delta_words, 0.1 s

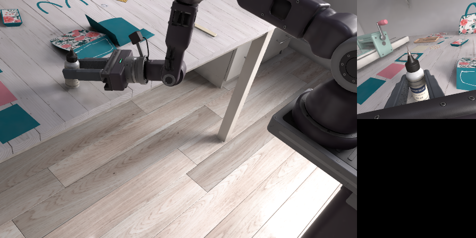R -161 561 738, -95 26 14, 15 0 99, 34. Camera 614, 13 67 73, 98 -18 0

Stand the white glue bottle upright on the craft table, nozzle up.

R down 3 tipaway 0 open 30
